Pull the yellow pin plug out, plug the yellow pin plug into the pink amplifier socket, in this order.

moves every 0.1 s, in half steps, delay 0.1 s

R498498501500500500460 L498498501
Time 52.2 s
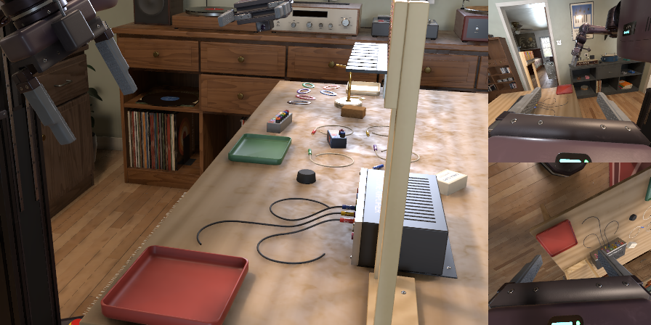C520 R457553425542590509547470583110e354495425 L503536553471507405407519530110e456496658

R503502501502504499460
R510508504504512500460
R525516509512526502460
R545524514519540503460 L498500501
R560532519524554505460
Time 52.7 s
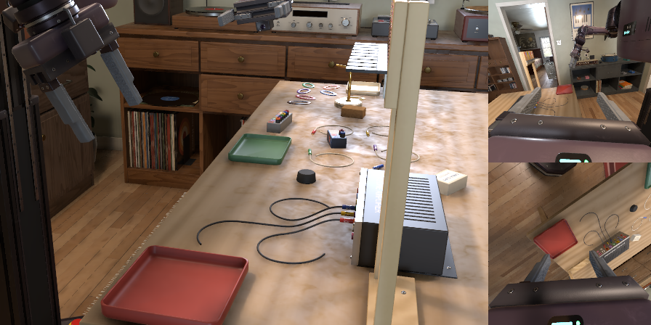C520 R461556426543590509559465573070e357494422 L503536553471507405406519530110e456496658

R572538527528566506460
R578540533532572504460
R580536536532574504461
R579532539531574502500
R579528543530574500500
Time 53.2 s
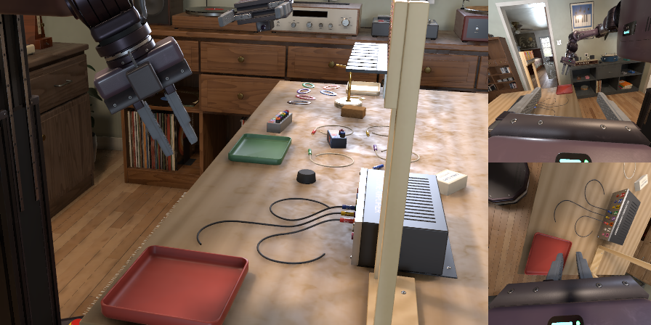C520 R483567434543590506589456511018e380490408 L503536553471507405406519530110e456496658

R575526545530574500500
R576524547530574500500e625486489
R576524549530574500500
R578522548530574499500
R574526549531576496500
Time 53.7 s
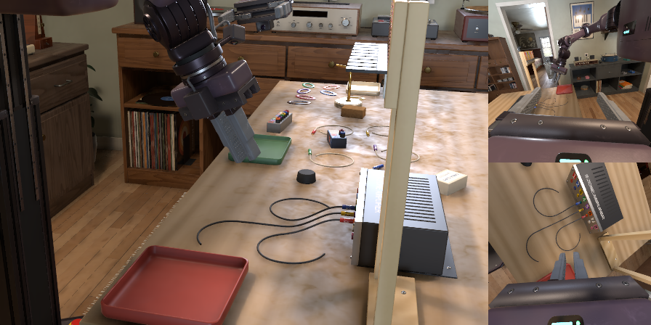C520 R505574447545589501571465439015e413487403 L503536553471507405406519530110e456495658

R577526550533578495500
R577532546532576493500e606522541
R576538542531576491500e597526546
R567540531529570492500
R554540516525560492500
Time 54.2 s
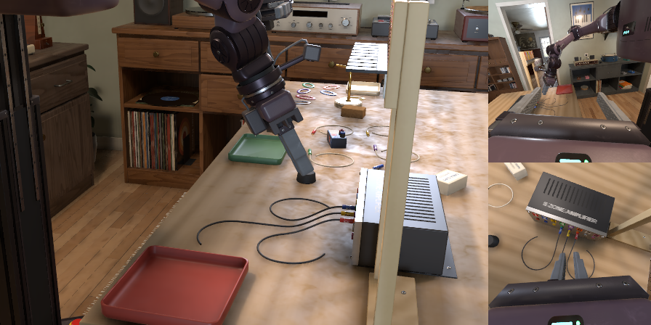C520 R527584460548588493508488401015e443492413 L504536553471507405406519530110e456495658

R536536503518544492500
R518524497511528495500
R507512495506514498500
hold
hold
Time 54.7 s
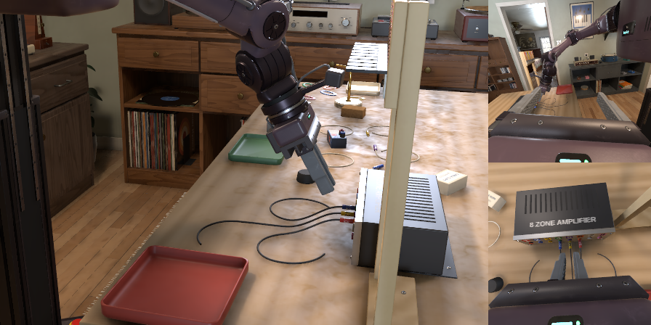C520 R534592461549587489478500403015e451500419 L503536553471507405406519530110e456495658

hold
hold
hold
R497498497
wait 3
R499502498500502500500
R501506497
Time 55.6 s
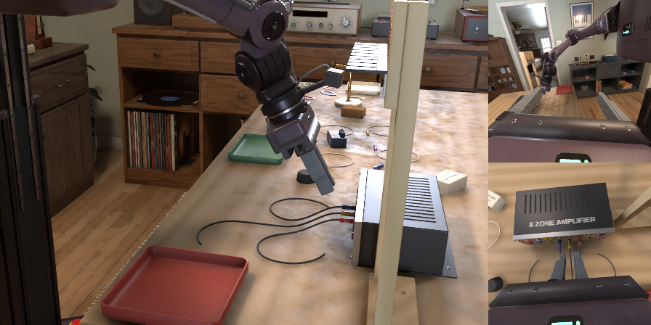C520 R534591461549587489478500402015e451500419 L503536553471507405406519530110e456495658

R507512497
R513518495
R517526493
R520530492
R517528495
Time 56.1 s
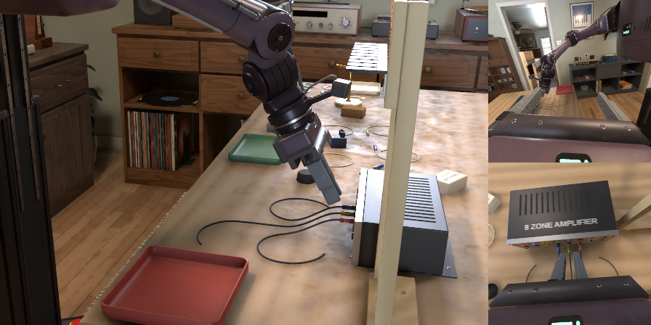C520 R538596460548587489477500403015e453502421 L503536553471507405406519530110e456495658

R514520496
R507514497
R505506496e510500509
R501502497
hold
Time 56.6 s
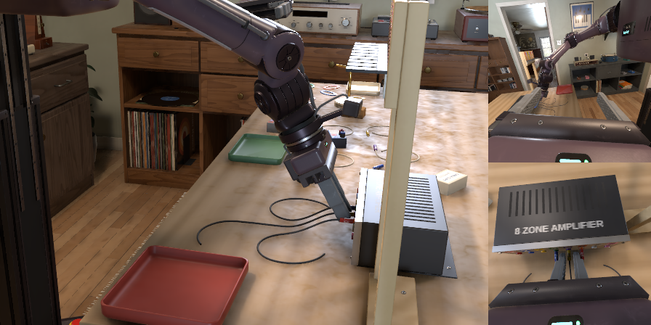C520 R541602459548587489477500403015e455504424 L503536553471507405406519530110e456495658

hold
hold
R497498499500500500486
hold
hold
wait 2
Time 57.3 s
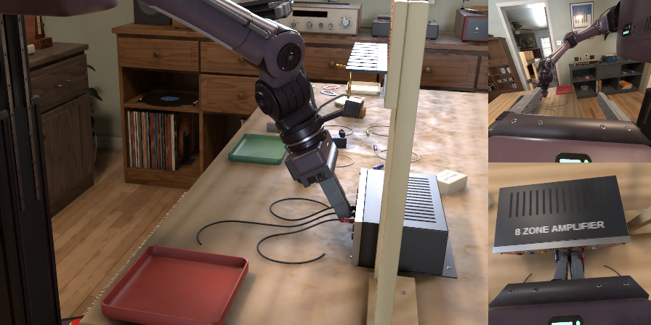C520 R542602459548587489477500403006e456504424 L503536553471507405406519530110e456495658

hold
R496500500
R494500500
R490500502
R484500504
R476500505500500500500
R473498507
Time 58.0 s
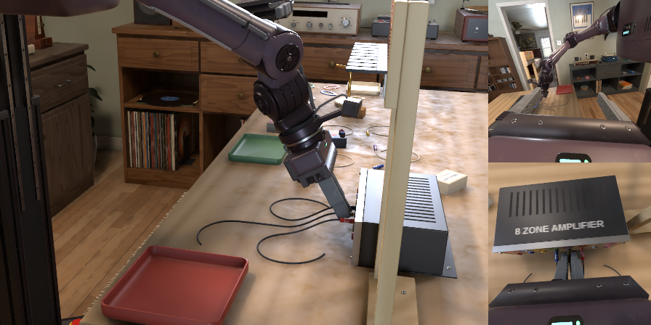C520 R541602459549586489477500403006e455504423 L504536553471507405406519530110e456495658

R476498505
R486500504
R492500501
hold
hold
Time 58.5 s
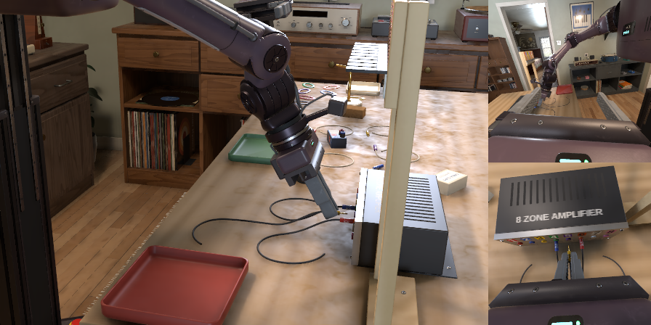C520 R536602460549587489477500403006e453504422 L503536553471507405406519530110e456495658

hold
R497492499
R495484498
R492470492
R488462486
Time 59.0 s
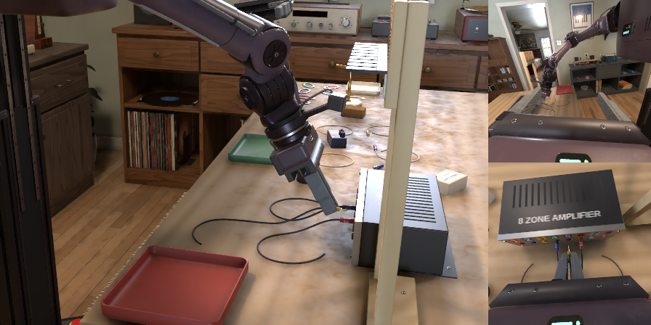C520 R536599460549587489477500403006e453504421 L503536553471507405406519530110e456495658

R483472468e482478482
R479488450
R480502441
R483516444
R489524457
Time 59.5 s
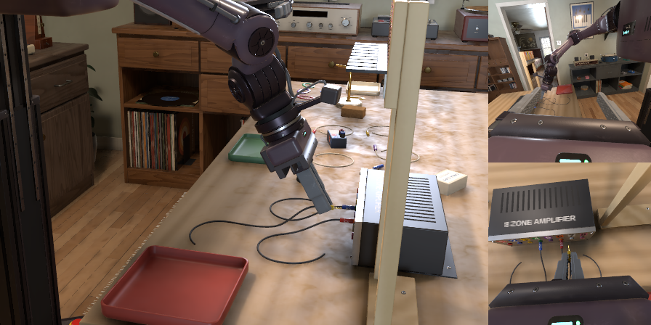C520 R532596448549587489477500403006e445499415 L503536553471507405406519530110e456495658

R492526471
R499522481
R507514484
R510506492
R509502496
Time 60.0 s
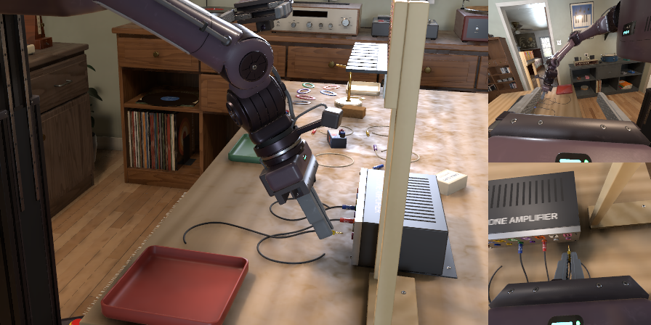C520 R532601442549587489477500403006e442501414 L503536553471507405406519530110e456495658

hold
hold
hold
R501498497
R504498498
R506500498
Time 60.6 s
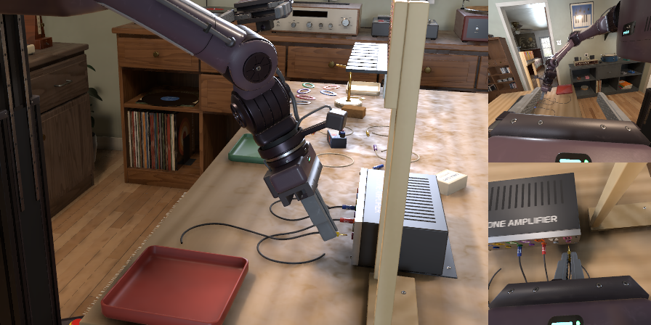C520 R533602441549587489477500403006e443502414 L503536553471507405406519530110e456495658

R506500498
R506498498
R506498498
R509498496
R511498495
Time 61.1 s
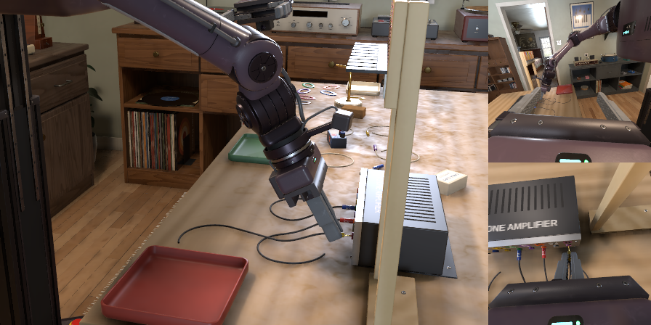C520 R535602441549587489477500403006e445502415 L503536553471507405406519530110e456495658

R514498496e514494507
R514498496
R514498496
R515498494
R513498495
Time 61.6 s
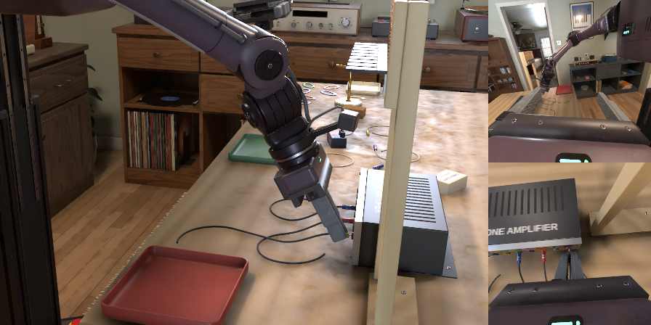C520 R537602441548587489477500403006e447502416 L503536553471507405407519530110e456496658

hold
R506498498
R502498499
R499498498
R497498499
hold
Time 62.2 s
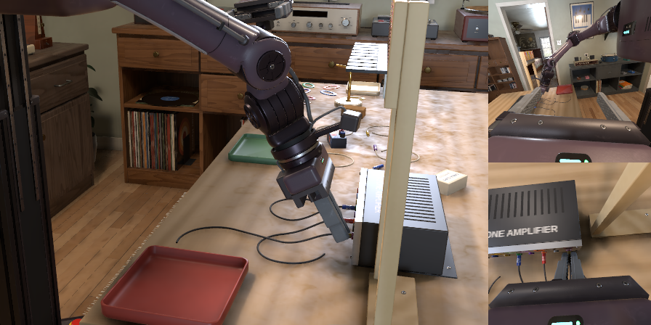C520 R538602440548587489477500403006e447502416 L504536553471507405406519530110e456496658

hold
R496498500
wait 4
R496498500500500500510
R496498500500500500509
hold
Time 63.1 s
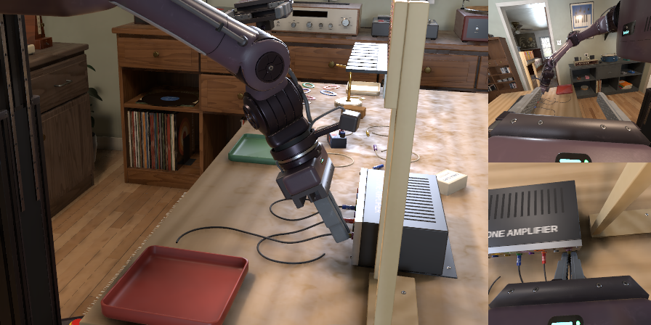C520 R538602440549587489477500403006e446502416 L504536553471507405406519530110e456495658

hold
hold
hold
R496494502
R492488501
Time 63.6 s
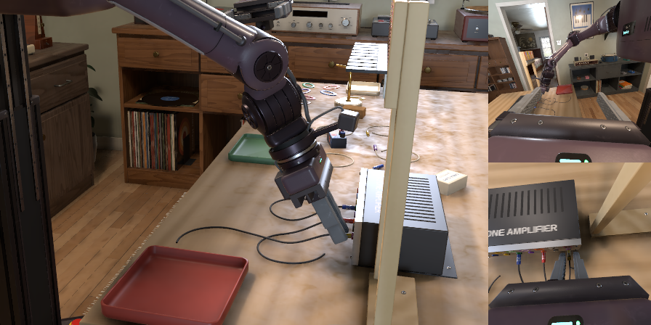C520 R537602440549587489477500403015e446502416 L503536553471507405406519530110e456495658

R484474502
R474460504501500497500
R463448509500500494500
R450438510498500490500
R450438510497500488500
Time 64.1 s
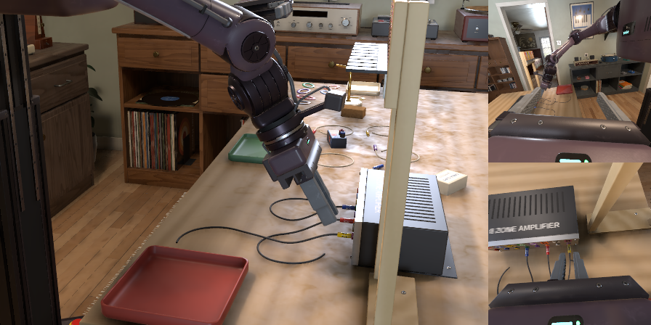C520 R532593442551585489477501403015e440498412 L503536553471507405407519530110e456495658

R454448510497500488500e455478480
R464462508499500492500
R476476505498500494500
R486488504
hold
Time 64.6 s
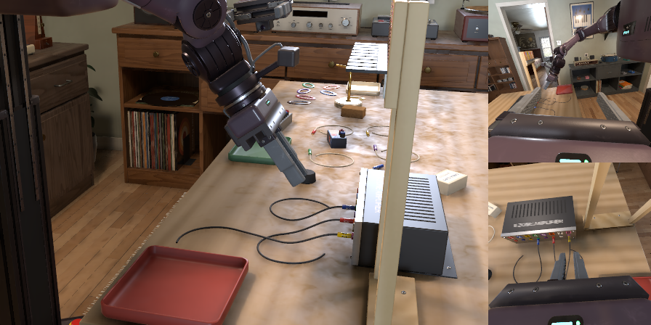C520 R521581444558580487477500403015e427493406 L503536553471507405406519530110e456495658

hold
hold
hold
hold
hold
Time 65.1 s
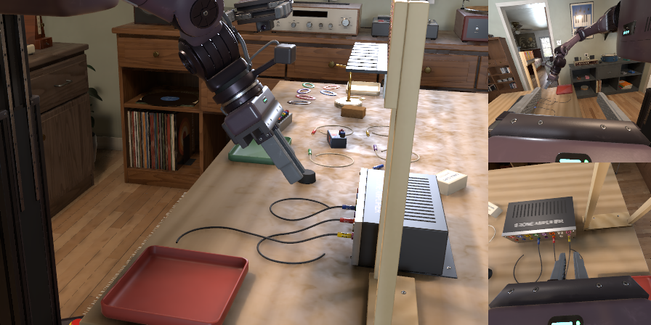C520 R520580444558580486477500403015e427493406 L503536553471507405406519530110e456495658

hold
hold
hold
hold
hold
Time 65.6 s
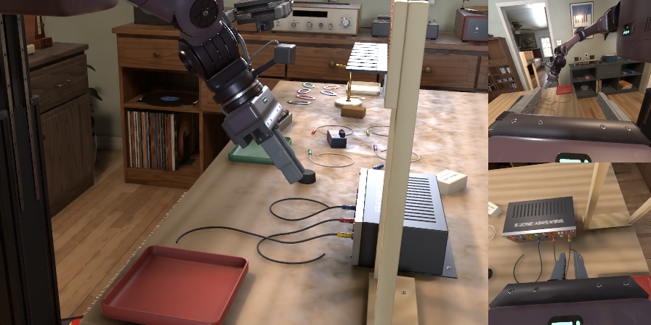C520 R520580444558580486477500403015e427493406 L503536553471507405406519530110e456495658

done
